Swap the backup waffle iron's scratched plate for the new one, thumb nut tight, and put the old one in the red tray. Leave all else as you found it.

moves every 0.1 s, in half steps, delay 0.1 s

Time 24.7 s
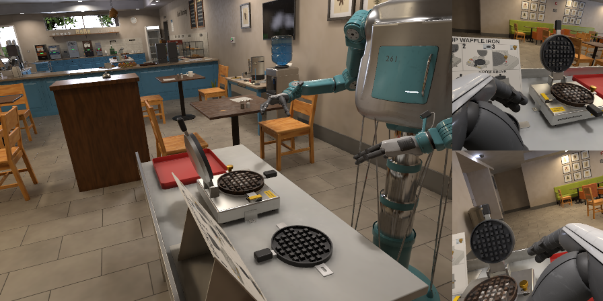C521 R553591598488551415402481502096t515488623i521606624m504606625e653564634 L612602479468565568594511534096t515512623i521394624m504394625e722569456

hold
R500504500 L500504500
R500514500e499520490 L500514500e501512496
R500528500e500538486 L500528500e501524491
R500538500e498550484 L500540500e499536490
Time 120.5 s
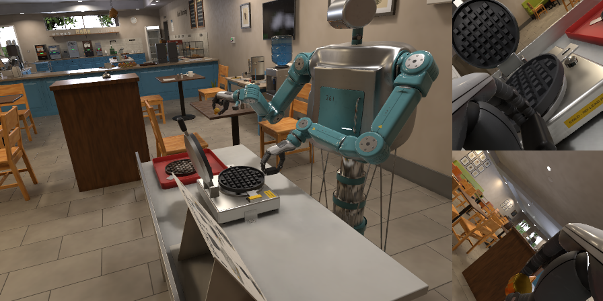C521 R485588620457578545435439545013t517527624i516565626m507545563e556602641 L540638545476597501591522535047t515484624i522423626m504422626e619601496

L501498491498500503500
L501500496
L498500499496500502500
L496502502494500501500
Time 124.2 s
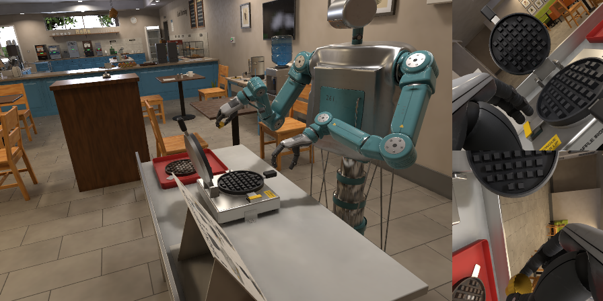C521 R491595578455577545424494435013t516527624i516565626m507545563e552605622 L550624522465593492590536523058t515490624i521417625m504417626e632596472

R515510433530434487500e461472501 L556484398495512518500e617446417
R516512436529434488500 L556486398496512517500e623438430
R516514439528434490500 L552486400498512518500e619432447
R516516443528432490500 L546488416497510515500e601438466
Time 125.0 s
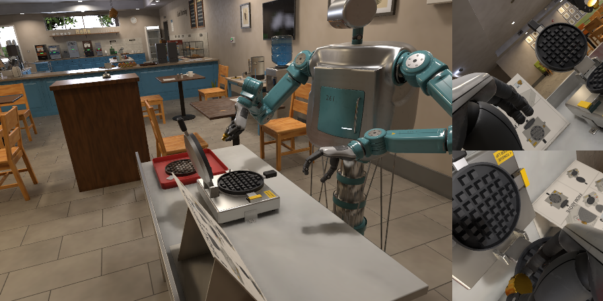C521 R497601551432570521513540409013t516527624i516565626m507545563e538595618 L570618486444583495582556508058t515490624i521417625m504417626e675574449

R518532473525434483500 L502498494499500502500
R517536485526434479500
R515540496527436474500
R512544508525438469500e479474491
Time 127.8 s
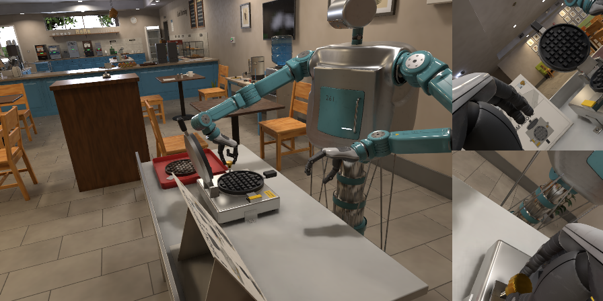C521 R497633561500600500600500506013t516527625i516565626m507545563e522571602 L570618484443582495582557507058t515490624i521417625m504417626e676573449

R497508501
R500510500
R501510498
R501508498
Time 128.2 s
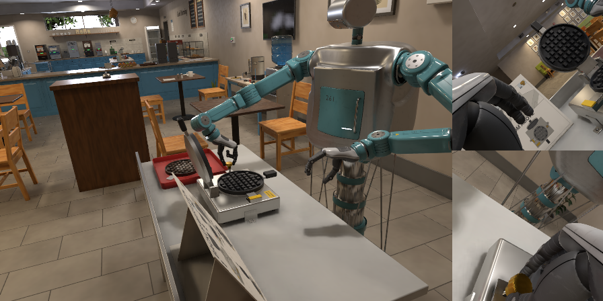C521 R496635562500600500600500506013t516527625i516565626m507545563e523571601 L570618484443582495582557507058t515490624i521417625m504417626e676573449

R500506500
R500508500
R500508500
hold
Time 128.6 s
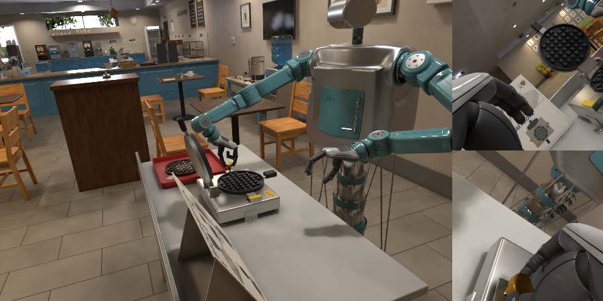C521 R496635561500600500600500505013t516527625i516565626m507545563e523571600 L571618484443582495582557507058t515490624i521417625m504417626e676573449

hold
R498506499
R497504498
R499504497
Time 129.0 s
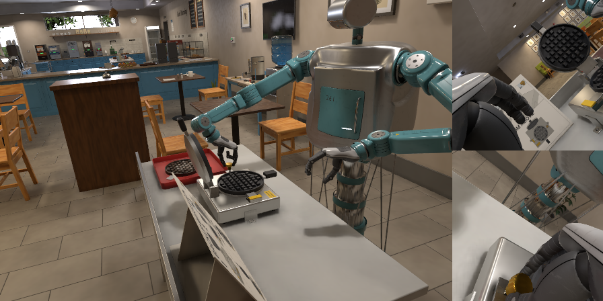C521 R496635561500600500600500506013t517527625i516565626m507545563e523571599 L571618484443582495582557507058t515490624i521417625m504417626e676573449

R501506498
R503506499
hold
R503506502
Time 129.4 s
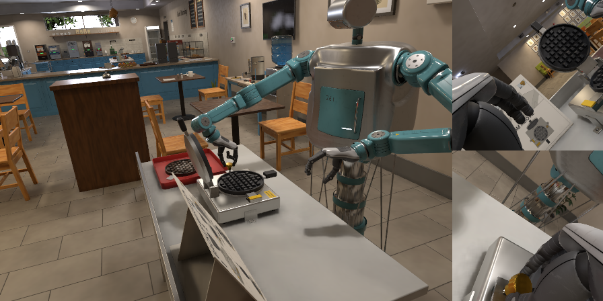C521 R497635561500600500600500506013t517527625i516565626m507545563e523571599 L570618484443582495582557507058t515490624i521417625m504417626e676573449

R505506503
R504506505
R501504506
R498498503
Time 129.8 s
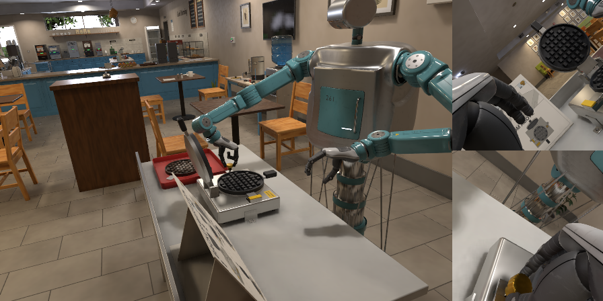C521 R497636562500600500600500506013t517527625i516565626m507545563e523572601 L570618484443582495582557507058t515490624i521417625m504417626e676573449

R496498502
R494500501
R496500499
R494500498
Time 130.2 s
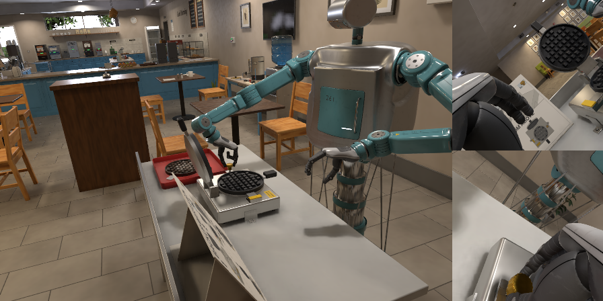C521 R497636562500600500600500506013t516527625i516565626m507545563e523571600 L570618484443582495582557507058t515490624i521417625m504417626e676573449

R494500498
R495500497502500501500
R498500496
R498502499
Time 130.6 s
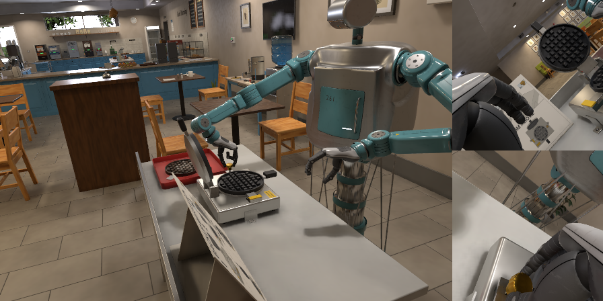C521 R496636561501600500600499506012t516528624i516566626m507545563e523571599 L571618484443582495582557507058t515490624i521417625m504417626e676573449

R501502503
hold
hold
hold
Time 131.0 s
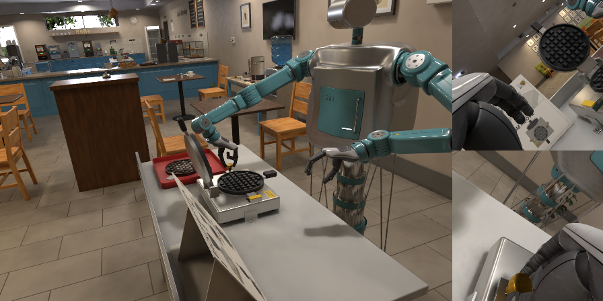C521 R497636562500600500600500506012t517528625i516566626m507545563e523571599 L570618484443582495582557507058t515490624i521417625m504417626e676573449

R498504499500502500500
R497506501500504500500
R497506501500506500500
R497506501499514502500
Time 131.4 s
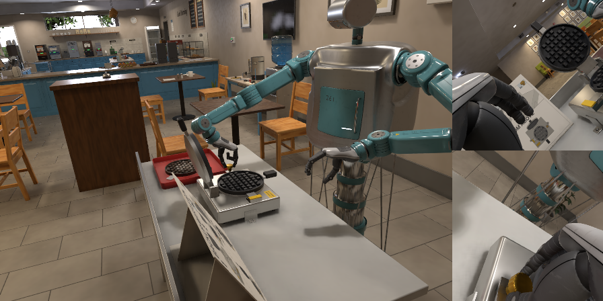C521 R497637562500600500600500504012t517528625i516566626m507545563e523571599 L570618484443582495582557507058t515490624i521417625m504417626e676573449

R498504499499548502500
R498502499500582500500
R497504501500600500500
R497504501500604500500e517524615
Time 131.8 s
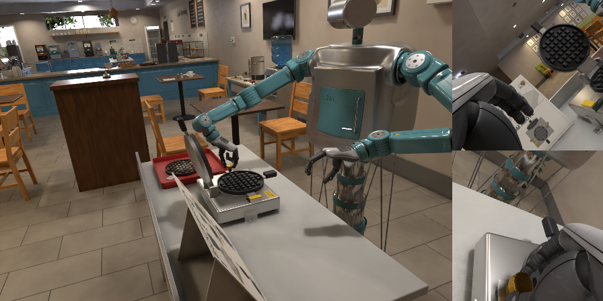C521 R497637562500600501593500463012t517528624i516566626m507545563e523574608 L570618485443582495582557507058t515490624i521417625m504417626e676573449

R497502501499604502500
R497502501499604502500
R497502501497604501500
R496502502498604499500
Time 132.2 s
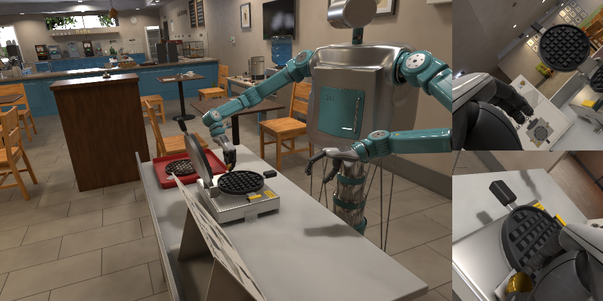C521 R497637561500600501542501409012t517528625i516566626m507545563e528579632 L571618484443582495582557507058t515490624i521417625m504417626e676573449

R497502501498600499500
R498502499499598502500e541524546
R500502500499600502500e558558521
R499502502499602502500
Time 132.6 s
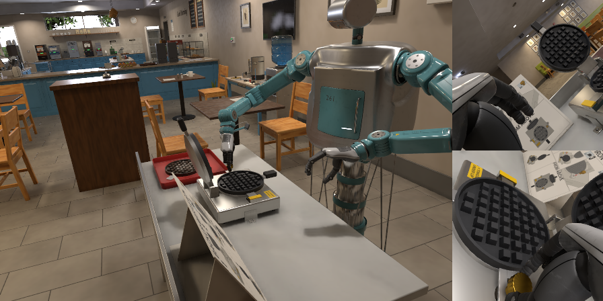C521 R497637561500600501471501404013t517527625i516565626m507545563e535580646 L570618484443582495582557507058t515490624i521417625m504417626e676573449

R497502501499604502500e549566480
R497502501500604500500
R497502501500604500500
R497502501501604503500
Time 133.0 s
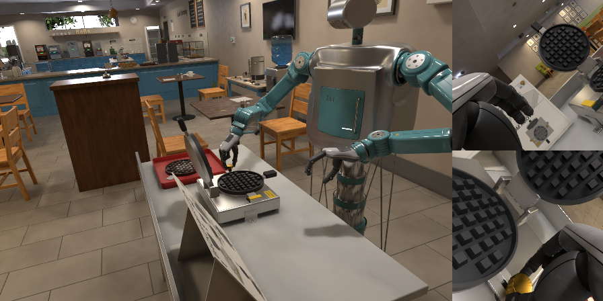C521 R497637561501600500414501450013t517527625i516565626m507545563e546594642 L571618484443582495582557507058t515490624i521417625m504417626e676573449

R499502502501606503500
R499502502502606501500
R499502502502604501500
R500502500502598501500e508508395
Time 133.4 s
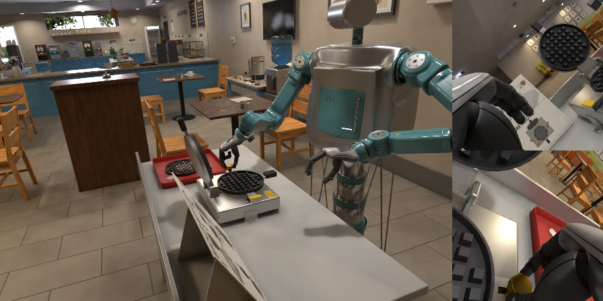C521 R496637562500600499403500523013t516526625i516564626m507545563e553605623 L571618484443582495582557507058t515490624i521417625m504417626e676573449

R500502500502566501500
hold
R500500500500506500500
hold
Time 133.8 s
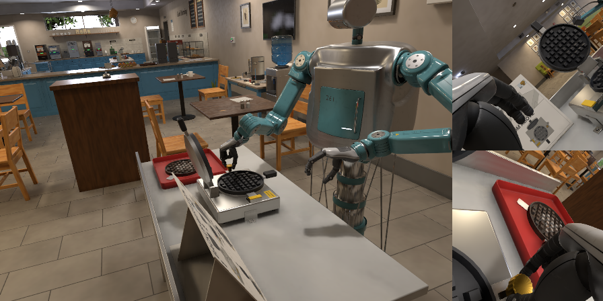C521 R496637562500600500419500558013t516526625i516564626m507545563e554606609 L570618484443582495582557507058t515490624i521417625m504417626e676573449

R500502500t501514496i501488496
R500500500500494500500t500505499i500495499
R500500500500484500500t500499500i500501500
R500500500500452500500
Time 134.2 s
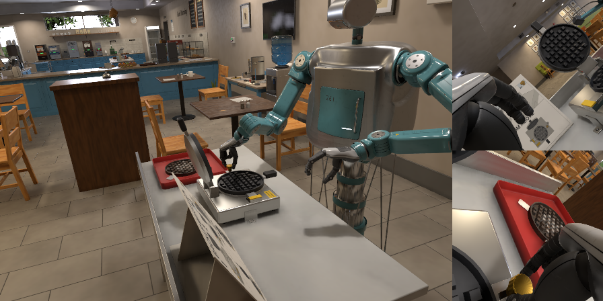C521 R496637561500600499417500556014t515526625i516565626m507545563e554606609 L570618484443582495582557507058t515490624i521417625m504417626e676573449

R500500500500420500500t500498500i501502500
R499500502500402500500t500498500i501502500e484480607
R500500500500398500500t499496500i500504500
R500500500500398500500i500503500
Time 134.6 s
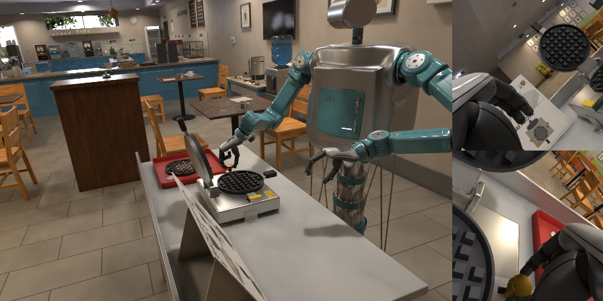C521 R496637562500600500400500501018t516523625i516568626m507545563e552605624 L570618484443582495582557507058t515490624i521417625m504417626e676573449

R500500500498398499500t500498500m500500501
R502498501498396499500t500501500m500499505
R500498500498396499500i499501500m500499506
R498498499498400499500t500502500m499500507
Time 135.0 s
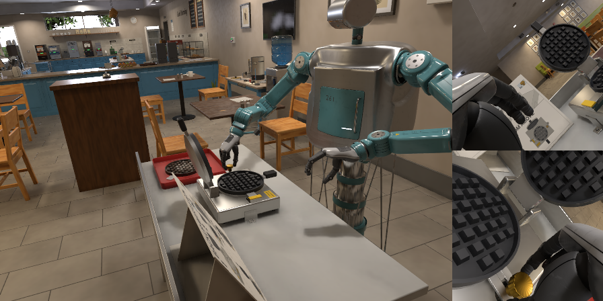C521 R497638562500600501427500432021t516521625i516570626m507544565e546594643 L570618484443582495582557507058t515490624i521417625m504417626e676573449

R498498499497402498500m499500506
R497498501497402498500m500500505e446440491
R497498501498404499500
R494496501500404500500m500500502
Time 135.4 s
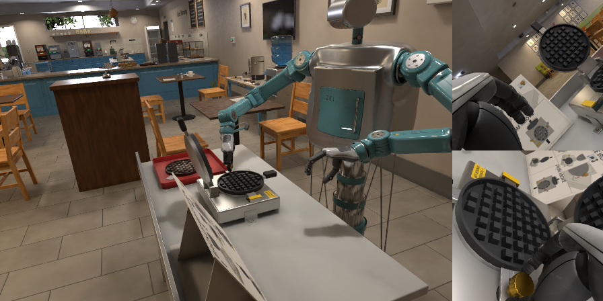C521 R496638562500600501491501400020t516522625i515571626m506543572e536581646 L570618484443582495582557507058t515490624i521417625m504417626e676573449

R501498498499400497500
R499498497498398499500
R499500497500396500500
R501498498501398498500
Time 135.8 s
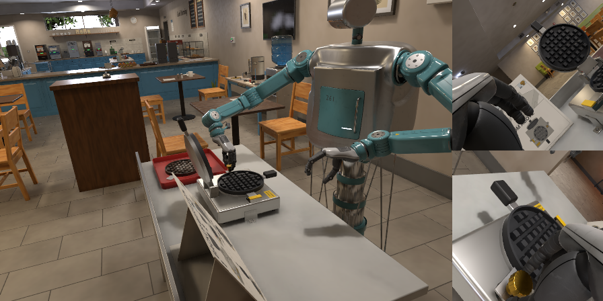C521 R496638562500600499560500420020t516522625i515571626m506543574e529580631 L570618484443582495582557507058t515490624i521417625m504417626e676573449

R500498500503398499500
R500498500502398501500
R500498500502398501500
R500498500503428499500
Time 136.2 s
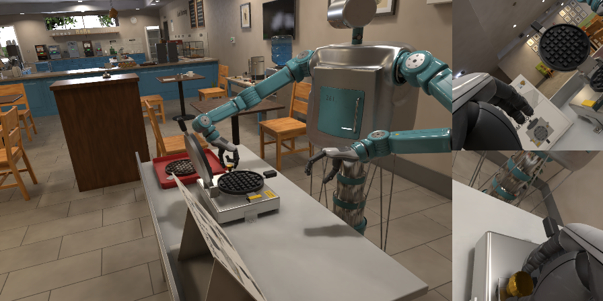C521 R496638561500600499598500482020t516522625i515571626m506543574e524575608 L570618484443582495582557507058t515490624i521417625m504417626e676573449

R498496499504468501500
hold
R499500502
hold
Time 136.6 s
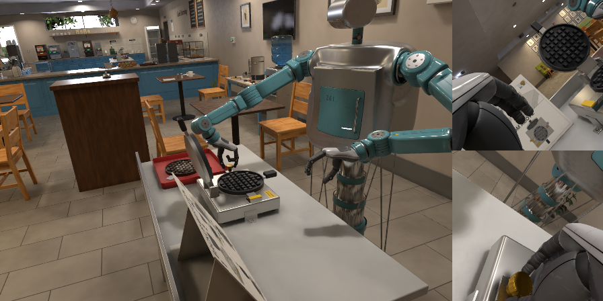C521 R496637562500600500600500506020t516522625i515571626m506543574e524572598 L570618485443582495582557507058t515490624i521417625m504417626e676573449

R500500500500500500500
Rt500506500i500495500
R500500500500502500500t500507500i500494500
R500500500500504500500i500494500
R500500500500506500500t500506499i500499499
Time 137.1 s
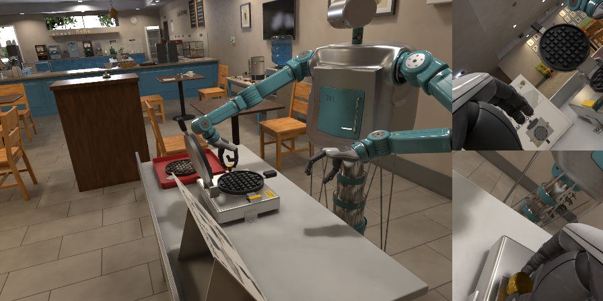C521 R496637562500600500600500505014t516527625i515569626m506543574e524572598 L570618484443582495582557507058t515490624i521417625m504417626e676573449

R500500500500506500500i501493498
R500502500500506500500t500511497i501487497m500500498
R500500500500520500500t501516495i502481495m500500497
R500500500500560500500m500500497e496514564
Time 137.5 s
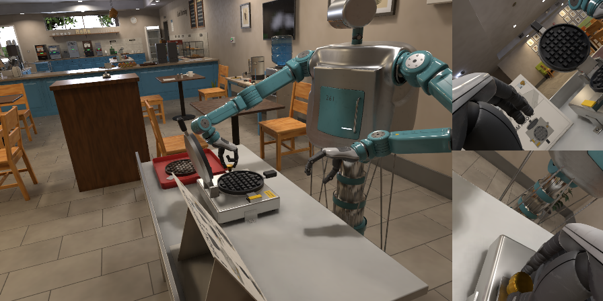C521 R496637562500600500600500499012t515529625i515568626m506543573e524572599 L570618484443582495582557507058t515490624i521417625m504417626e676573449

R498502499499596502500t502516495m500500497
R498500499499610502500m500500497
R498500499500614500500m500500497
R498500499498614499500
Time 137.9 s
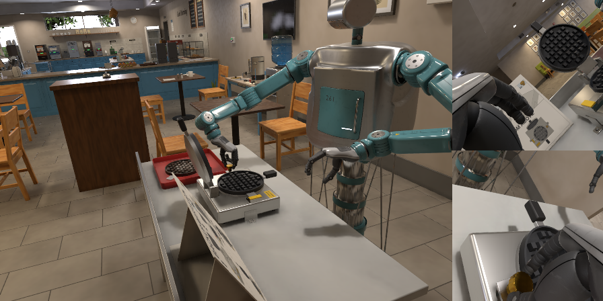C521 R496637562500600501577501437011t516529624i515567626m506544569e525577618 L570618485443582495582557507058t515490624i521417625m504417626e676573449

R497500501497612501500m500500497e534504611
R497500501499608502500
R497500501499602502500e533498573
R498500499497598501500t500516495m500500497e543526548
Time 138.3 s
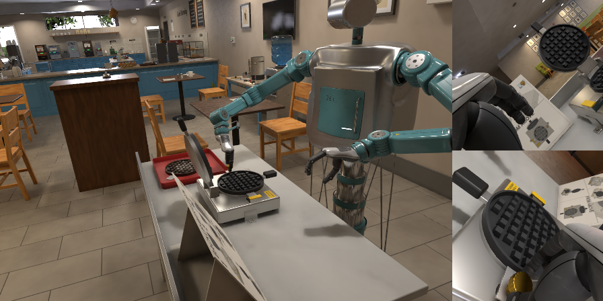C521 R497638562500600502508502400012t516528624i515567626m506544566e531579640 L571618484443582495582557507058t515490624i521417625m504417626e676573449

R499500497497596501500e558558521
R499500497499602502500e570582492
R497500501500610500500m500501499
R497500501500614500500e558578445
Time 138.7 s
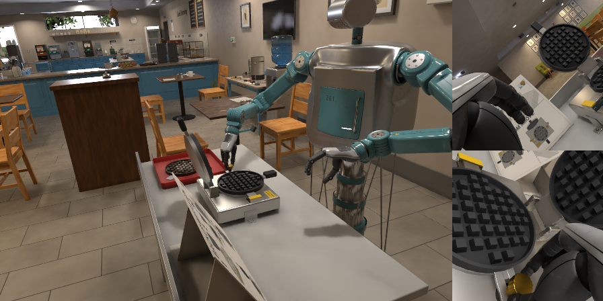C521 R497638561501600500439500421012t515527624i515566625m506544563e543589645 L570617484443582495582557507058t515490624i521417625m504417626e676573449

R497500501502614501500
R497500501502614501500
R497500501502614501500
R497500501502614501500
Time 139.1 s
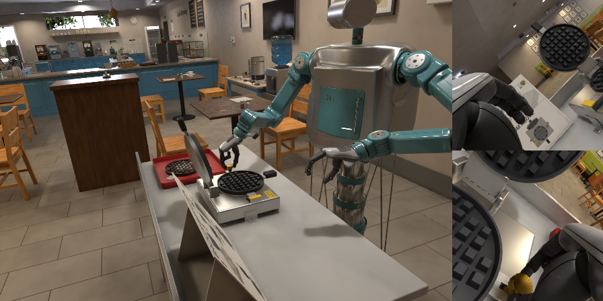C521 R497638561501600499400501492013t515527624i515565625m506545563e554604630 L570618484443582495582557507058t515490624i521417625m504417626e676573449

R497498501504614501500e507510377
R500498500504584501500t502518495i502486496
R500498500502538501500
R500498500
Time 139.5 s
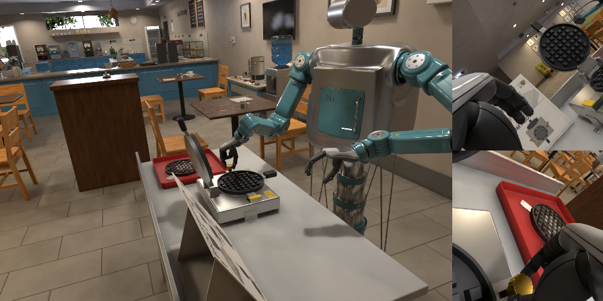C521 R496638561500600499418500557013t514527624i515565625m506545563e557608607 L570618484443582495582557507058t515490624i521417625m504417626e676573449

hold
R500498500503500499500i502487496
R500500500503496499500t501508498i501494498
R500500500500488500500t500499500i499500500
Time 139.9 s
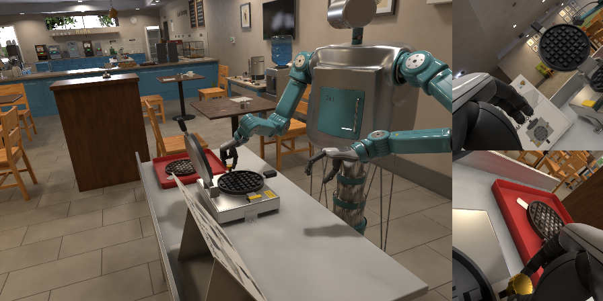C521 R496638561500600500419500559013t514527624i515565625m506545563e557608606 L570618484443582495582557507058t515490624i521417625m504417626e676573449

R499500502500462500500i500501500
R497500501500428500500t500498500i500501500
R500500500500406500500t499499500i500502500
R502502501500398500500t499498500i500503500e482476610
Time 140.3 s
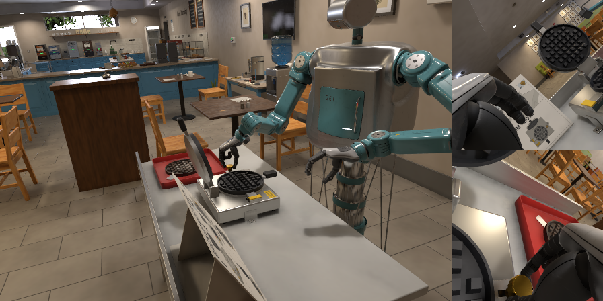C521 R496637561500600500403500525017t515523625i515566625m506545563e556608614 L570618484443582495582557507058t515490624i521417625m504417626e676573449

R500502500498396499500i500503500
R500500500499396497500
R503500499499396497500m500500502
R503500499498396499500t500501500i500501500m500499506
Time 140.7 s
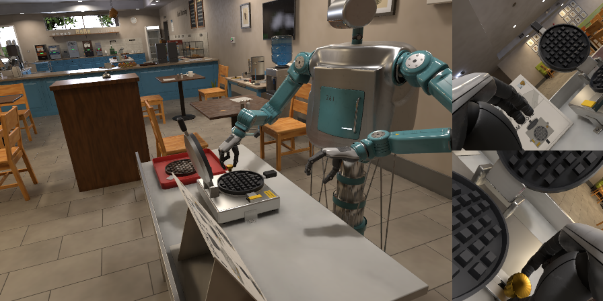C521 R496638562500600501412500452020t515522625i515570625m506545563e551601636 L570618484443582495582557507058t515490624i521417625m504417626e676573449

R500500500497398498500m500498507
R500498500497398498500m500499507
R497498501498398499500m500500505
R497498501498398499500
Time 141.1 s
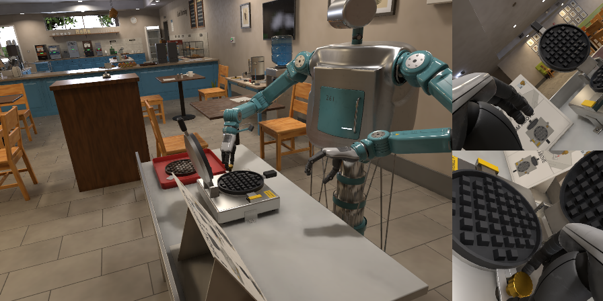C521 R497638562500600501469501405019t515523625i515571625m506543571e541588645 L570618484443582495582557507058t515490624i521417625m504417626e676573449

R498498499498398499500m500500502
R501498498498398499500m500500502
R501500498499398497500
R501500498501398498500m500501501
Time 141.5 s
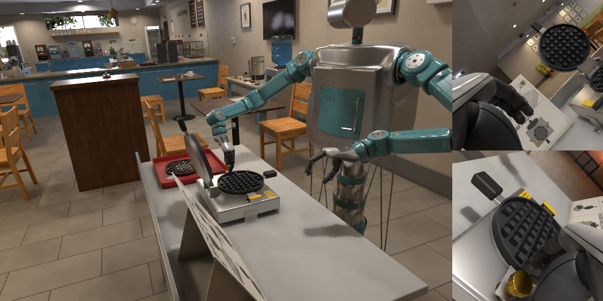C521 R496638562500600500542500409019t515523625i515571625m506543573e533584635 L570618484443582495582557507058t515490624i521417625m504417626e676573449

R499498497500398500500
R498498499500398500500
R500500500503398499500
R500500500503398502500
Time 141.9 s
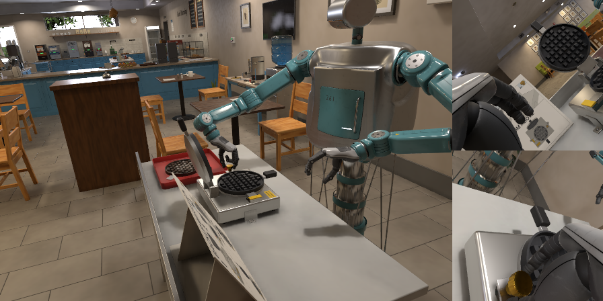C521 R496638561500600499593499462019t515523625i515571625m506544574e525578614 L570618484443582495582557507058t515490624i521417625m504417626e676573449

R500498500502424501500
R500498500503464499500
hold
hold
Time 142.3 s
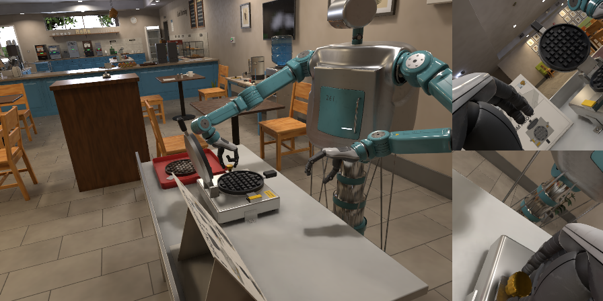C521 R496637561501600500600499506019t515523625i515571625m506544574e524573598 L570618484443582495582557507058t515490624i521417625m504417626e676573449

Rt500502500
R500502500502502501500t500507500i500495500
hold
R500500500499504502500t500506500i500495500
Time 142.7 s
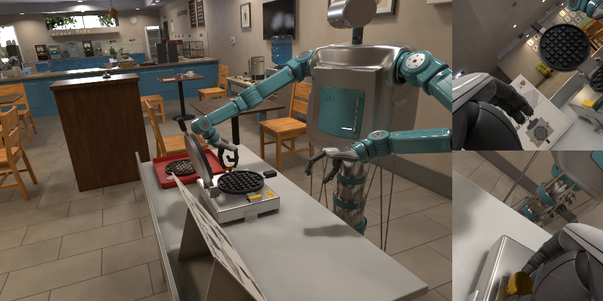C521 R496638561500600501600500505015t515526625i515570626m506544574e524573597 L570618484443582495582557507058t515490624i521417625m504417626e676573449

R500500500499506502500t500502499i500498499
R499502502500508500500t501508498i501492498m500500499
R500500500500516500500t502513496i502486496m500500497
R500500500500552500500t502516495i502483495
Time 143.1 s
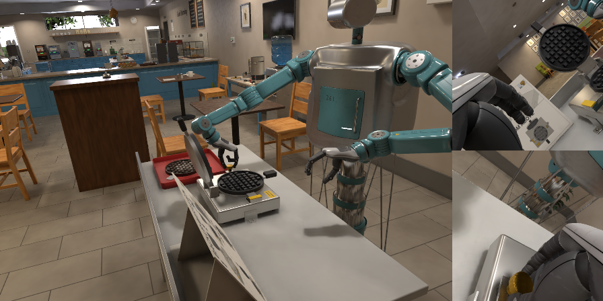C521 R496638561500600500600500500013t515528625i515569625m506544574e524573599 L570618484443582495582557507058t515490624i521417625m504417626e676573449

R500502500500590500500m500500497
R499500502500608500500i502485496m500500497
R499500502498612499500m500500497e527536621
R498500499497614501500m500500497
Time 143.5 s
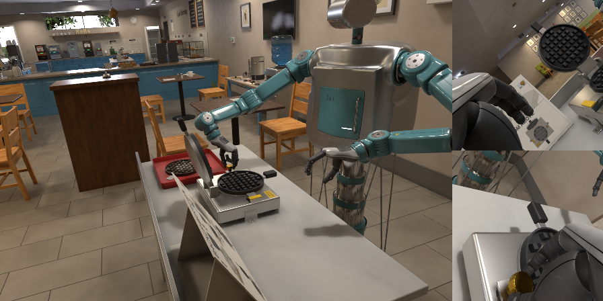C521 R496638562500600501580501440012t515529624i515567625m507544570e526580615 L570618485443582495582557507058t515490624i521417625m504417626e676573449

R498500499497614501500
R499500502497612501500m500500497
R500500500498608499500e543512576
R498500499500604500500
